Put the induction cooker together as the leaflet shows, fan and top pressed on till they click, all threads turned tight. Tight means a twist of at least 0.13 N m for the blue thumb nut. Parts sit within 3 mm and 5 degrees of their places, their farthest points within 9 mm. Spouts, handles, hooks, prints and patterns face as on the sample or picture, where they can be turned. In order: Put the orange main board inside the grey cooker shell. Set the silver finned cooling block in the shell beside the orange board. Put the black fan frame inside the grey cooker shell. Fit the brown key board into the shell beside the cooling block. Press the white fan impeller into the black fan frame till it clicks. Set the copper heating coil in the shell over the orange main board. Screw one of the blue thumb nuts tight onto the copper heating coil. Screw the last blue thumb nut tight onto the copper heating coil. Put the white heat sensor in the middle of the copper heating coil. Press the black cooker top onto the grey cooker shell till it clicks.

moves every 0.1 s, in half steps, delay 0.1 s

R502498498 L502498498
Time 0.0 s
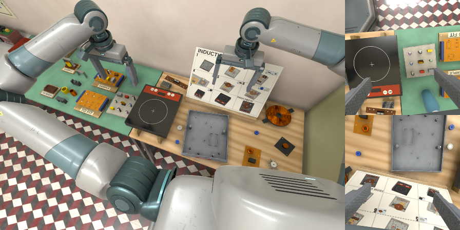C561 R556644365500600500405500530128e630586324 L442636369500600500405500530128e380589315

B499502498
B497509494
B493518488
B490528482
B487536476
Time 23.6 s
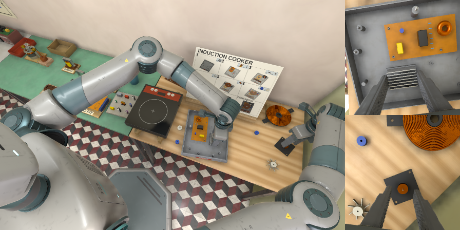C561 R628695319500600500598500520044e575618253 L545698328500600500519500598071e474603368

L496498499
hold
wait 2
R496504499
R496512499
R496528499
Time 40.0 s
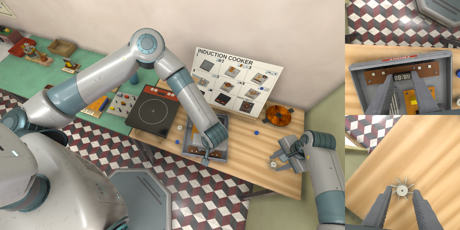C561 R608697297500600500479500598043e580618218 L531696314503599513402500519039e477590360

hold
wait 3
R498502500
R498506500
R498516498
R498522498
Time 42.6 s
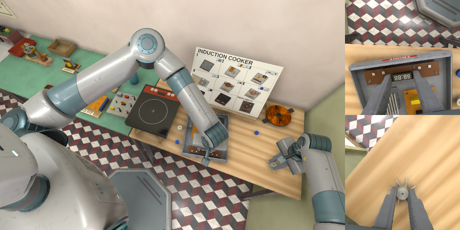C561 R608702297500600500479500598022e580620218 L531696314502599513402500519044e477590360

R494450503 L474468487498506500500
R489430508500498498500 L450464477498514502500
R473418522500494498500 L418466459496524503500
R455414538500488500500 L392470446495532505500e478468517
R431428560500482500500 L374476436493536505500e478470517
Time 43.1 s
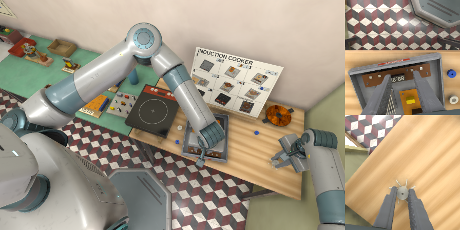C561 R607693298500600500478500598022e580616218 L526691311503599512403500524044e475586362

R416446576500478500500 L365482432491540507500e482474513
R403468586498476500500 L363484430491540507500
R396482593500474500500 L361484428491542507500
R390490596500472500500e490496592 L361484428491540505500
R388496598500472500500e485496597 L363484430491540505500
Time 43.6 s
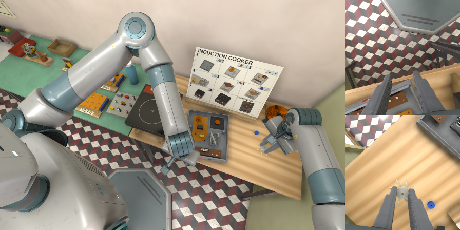C561 R592683313500600500465500594022e580612229 L501687299502600507413498549044e472580364

R387496600500472502500 L376486436490536503500
R389498600500472502500 L392488446492532503500
R391500600500472502500 L420492459494524503500
R392502598500472500500 L444494471496516503500
R396508593502474500500 L467496482
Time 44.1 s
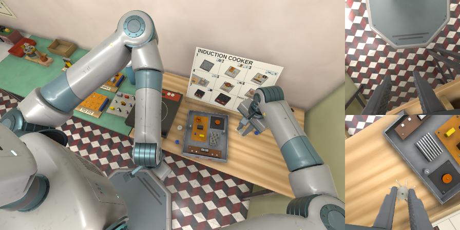C561 R571683333500600500447500585022e576612248 L478685288501600501427500568044e473578361

R403518586502474500500 L483498492498504502500
R419532572502480500500
R437544555500484500500
R460546534
R478540517
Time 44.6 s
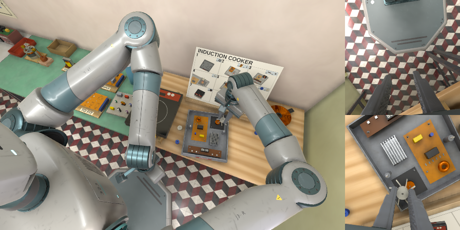C561 R554688349500600500435500576022e570615266 L474685286500600500429500571044e474578360

R489524506502498500500
R496510501
hold
hold
hold
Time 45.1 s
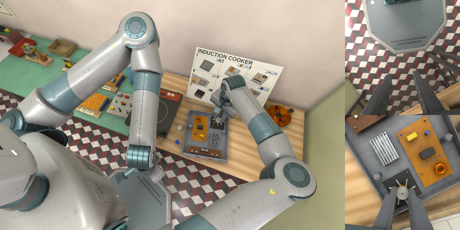C561 R551693351500600500433500574022e568618268 L474685286500600500429500571044e474578360

hold
R498500500
R498502500
R498506500
R498508500
R498510498
R498510498
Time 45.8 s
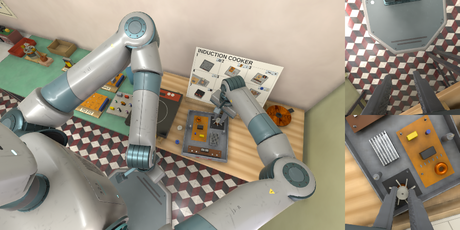C561 R552694351500600500433500574022e568619268 L474685286500600500429500571044e474578361

R498510498
R498510500500500498500
R498510500
R498508500
hold
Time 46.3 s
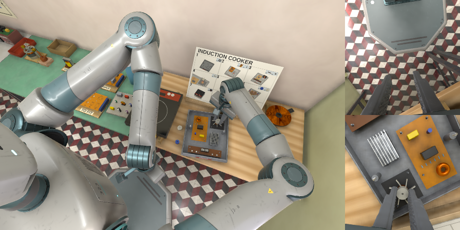C561 R552697351500600500433500574022e568620268 L474685286500600500429500571044e474578360

hold
hold
R498500500
hold
R498498500500500500514
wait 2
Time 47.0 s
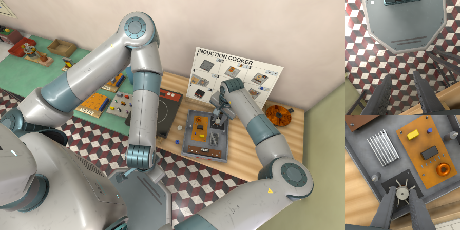C561 R552697351500600500433500574037e568620268 L474685286500600500429500571044e474578361

R498496498
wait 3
R498488500
R497476496
R502456484500502500500
R507442465500504500500
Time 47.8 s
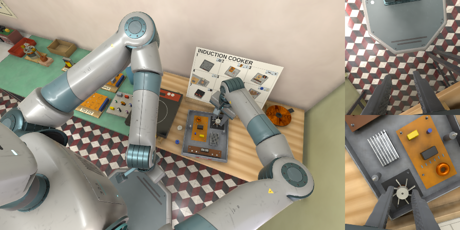C561 R552696351500600500433500574036e568620268 L474685286500600500429500571044e474578360

R519436435500510500500
R527438403500514500500e540460412
R534444380500518500500
R537452372500520500500
R534460378498520500500
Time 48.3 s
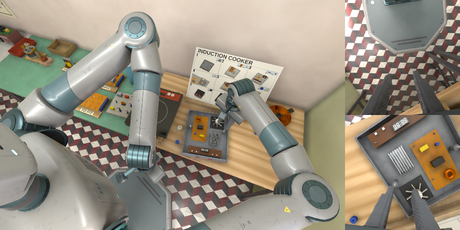C561 R555685338500600501438500578036e574613255 L474685286500600500429500571044e474579361

R528468395498516500500
R519476421498512500500
R513484446498508500500
R508490469
hold
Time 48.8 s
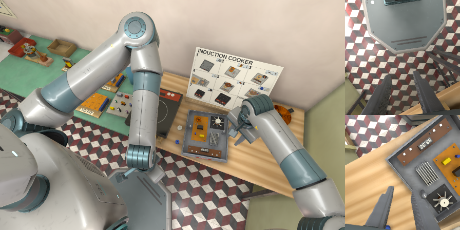C561 R561679319500600501446500584036e579609236 L474685286500600500429500571044e473579361

hold
R498498498
hold
hold
B500499504
B500496516
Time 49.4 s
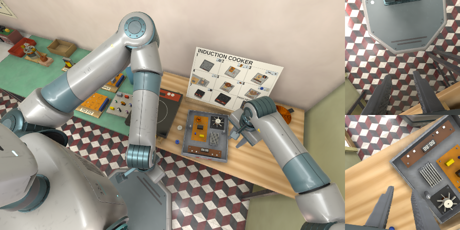C561 R561678317500600500447500585036e579609234 L474685286500600500429500571044e473579361

B500492533
B501488550
B501485562
B501484569
B501484570
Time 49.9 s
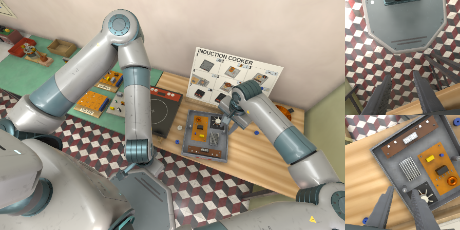C561 R553678335500600500435500576036e583609252 L472685291500600500419500559044e462579364

B501484567
B501486558
B500489545
B500494528
hold
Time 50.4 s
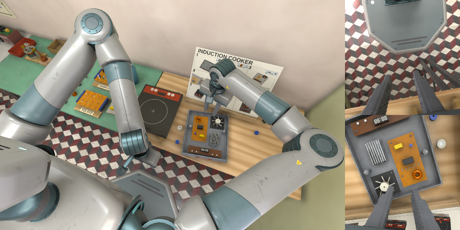C561 R539679356500600500421500561036e584609284 L468685296500600500409500541044e442579366

hold
hold
hold
R507498493500502500500 L498492498
R518498485500504500500 L498480498
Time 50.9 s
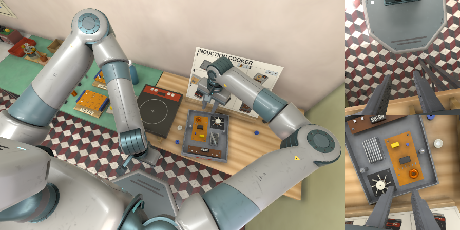C561 R538678357500600500420500560036e584609286 L467685297500600500408500540044e440579366

R540500470500508500500 L498460498
R563502457500512498500 L498442498
R589504445502518498500 L498418498
R613506438502522498500 L498404500
R629506438501524496500 L498402500
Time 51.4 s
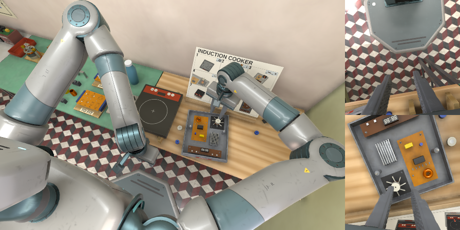C561 R548679350501600500425500566036e588610278 L467675297500600500408500540044e437573366

R639506443501526494500e533502401 L498412498
R647506454503526492500e526502412 L498432498
R651506467505526489500e520502425 L498454498
R655506483507526489500e513502446 L498474500
R655506499508524487500
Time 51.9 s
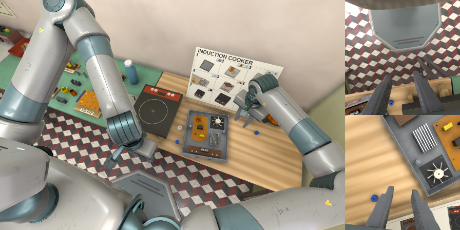C561 R576681340505600502437502578036e595611259 L468661296500600500408500540044e430562365

R656504517508522485500
R652504532510520483500
R650502548509520481500
R646502563511518478500
R643500571513518478500
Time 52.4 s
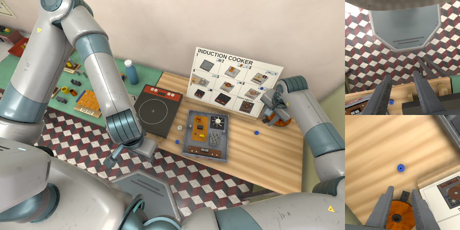C561 R607682345515599506450503586036e595612255 L468660297500600500409500540044e428562365

R640502578513516478500
R638506578515516478500
R634512577513514478500
R618522567513512480500
R596530555512510484500
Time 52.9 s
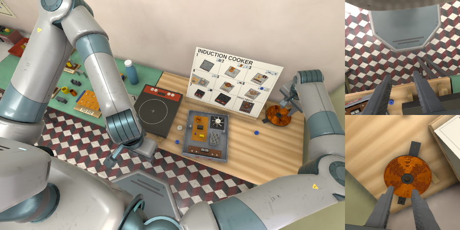C561 R635684358528595511460502592036e592614268 L468660297500600500409500540044e429562365

R564534538509508489500
R536532523
R514522512
R503512506501500496500
R498502502
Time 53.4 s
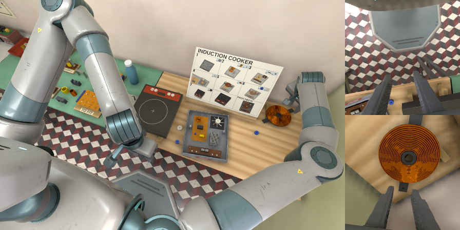C561 R646691364534593513464500593036e588618278 L468660297500600500409500540044e429562365

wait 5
R496496501
hold
hold
R498500500
R502508500
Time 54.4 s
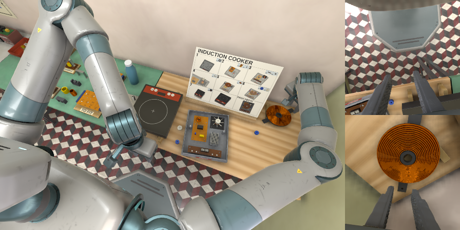C561 R646691365535593514464500593036e588618278 L468660297500600500409500540044e429562365

R506520503
R511530505
R513538506
R513540504
R510534503
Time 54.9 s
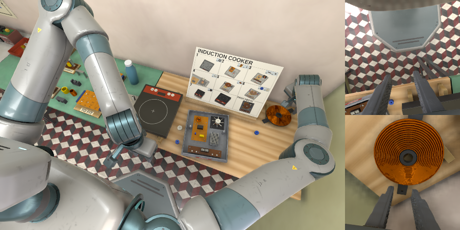C561 R648696366535593513464500593036e587621281 L468660297500600500409500540044e429562365

R508524501
R504512499
R500504500
hold
R498496500500500500472
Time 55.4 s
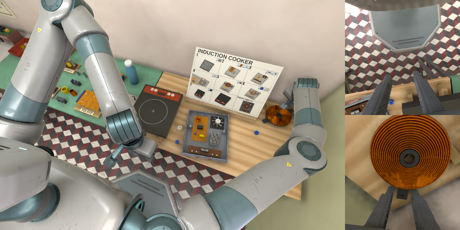C561 R650701366535593514464500593036e585624283 L468660297500600500409500540044e429562365

hold
hold
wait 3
R495492497
R494484497
R491472495
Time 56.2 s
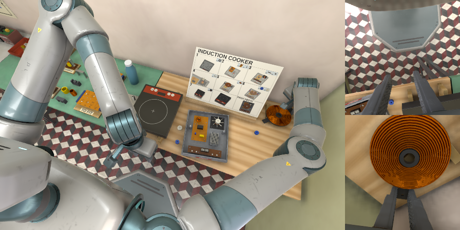C561 R650701367535593514464500593021e585624284 L468660297500600500409500540044e429562365

R489462495
R489462493
R491466493
hold
hold
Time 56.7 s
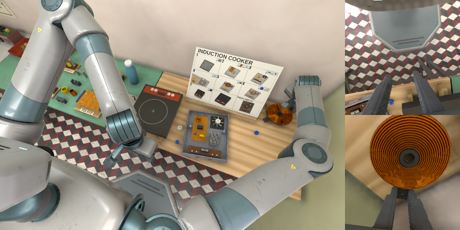C561 R649696366535593514464500593021e587621281 L468660297500600500409500540044e429562365

hold
hold
R495482497
R494470497
R493446495498500502500
R489424493
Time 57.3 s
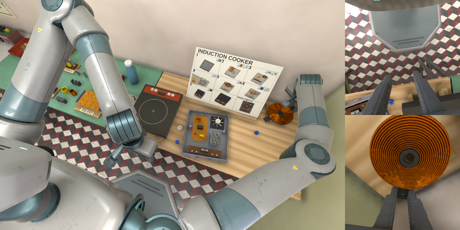C561 R648694366535593514464500593021e587620280 L468660297500600500409500540044e429562365

R480404487
R469392478e517446465 Le499504504
R448398463e522444442
R428410447e528456424
R406436432498502502500e530472409
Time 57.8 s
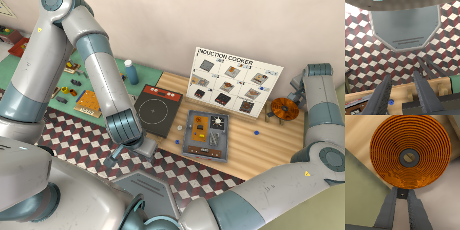C561 R645677363535593514463500593021e590611274 L468660297500600500409500540044e429562365

R388460422499504504500e528486407
R375480424499508504500e521492420
R363490430499514504500e514496442
R356496439499520504500e508496467
R351496446497524505500e502494488
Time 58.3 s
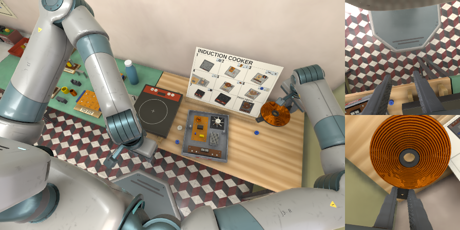C561 R624669351535593513467500594021e595607257 L468660297500600500409500540044e429562365

R350498454497528505500
R347498458497532505500
R346498467499534504500
R345498471499536504500
R347500473498538502500
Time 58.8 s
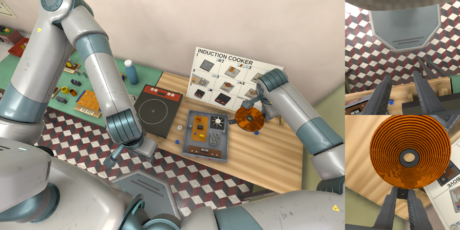C561 R596669342536593506485500599021e595606257 L468660297500600500409500540044e429562365

R349506474496538503500
R360520477498536502500e473494580
R372536479498532502500e469488581
R395556482498526500500e473498568
R417572485498520502500
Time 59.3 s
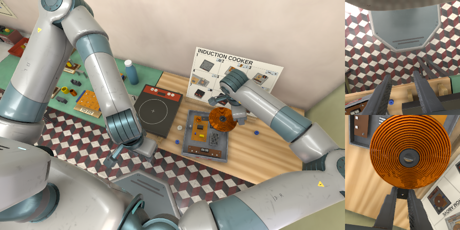C561 R568672338537593496509500600021e591606271 L468660297500600500409500540044e429562365

R444582489500514502500
R465580493500508502500
R479568495
R488548498
R494526499
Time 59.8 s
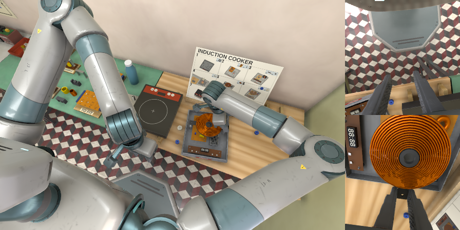C561 R557687337537593492519501598021e588611279 L468660297500600500408500540044e428562365

hold
hold
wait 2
R496496499
R494498499502502500500
R494502499
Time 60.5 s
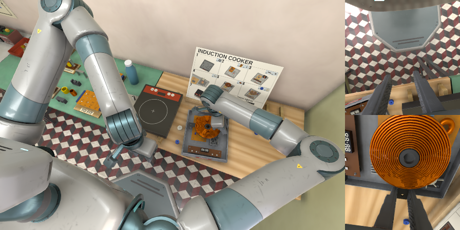C561 R557691337536593492519501598021e588613280 L468660297500600500409500540044e428562365

R496506499
R496508499
R498510498
R498510498
R496512499
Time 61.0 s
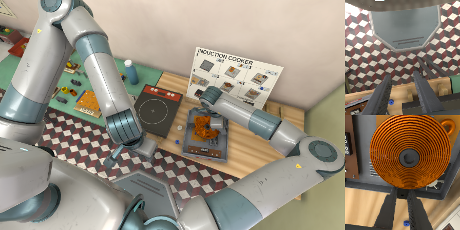C561 R556693336536593493519500598021e588614280 L468660297500600500409500540044e428562365

R496510501
R496508501
R496506499
hold
hold
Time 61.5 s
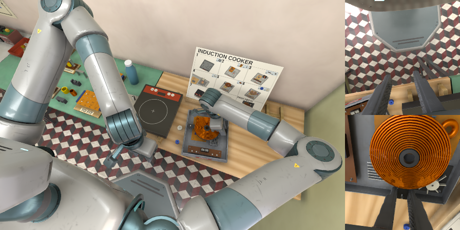C561 R556696336537593493519500598021e587616280 L468660297500600500409500540044e428562365

R498496500
hold
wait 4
R496498499500500500514
hold
hold
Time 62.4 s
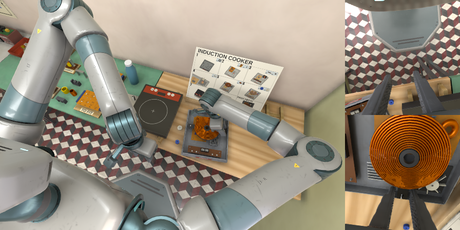C561 R556696337537593493519500598035e587616280 L468660297500600500408500540044e428562365

R498498498
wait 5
R500498498
hold
hold
hold
R498490498 L503502504500506500500
R500480500 L510506513500514500500
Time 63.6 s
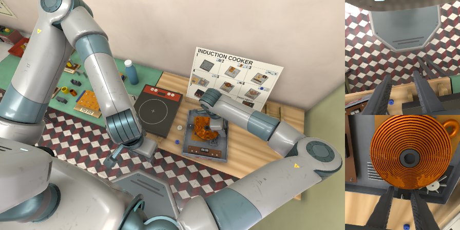C561 R556696336537593493519500598035e587616280 L468660297500600500409500540044e428562365

R506468501496492503500 L526514525500528500500
R514462502493480507500 L540522539500544500497
R525462503489468512500 L556534555500562500500
R533466504488456516500 L570542569500576498500
R537468505486450518500 L577548576500586498500
